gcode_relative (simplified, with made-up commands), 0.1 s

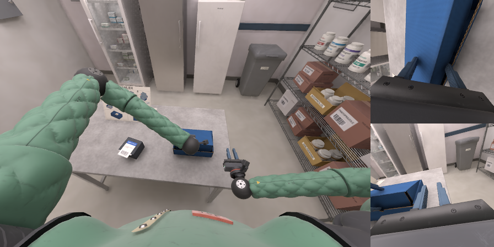R 491 -268 167, 99 -5 -16, -5 -100 2, 24. L 572 -40 115, 56 -5 -83, -82 8 -56, 70. Base. Head 0 49. Camera 140 -4 813, 66 0 -76, 0 -100 0

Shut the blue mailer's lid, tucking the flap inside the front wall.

T2 G91 G1 X-1.6 Y0.0 Z0.4 A0.7 B4.7 C0.0 S69.5
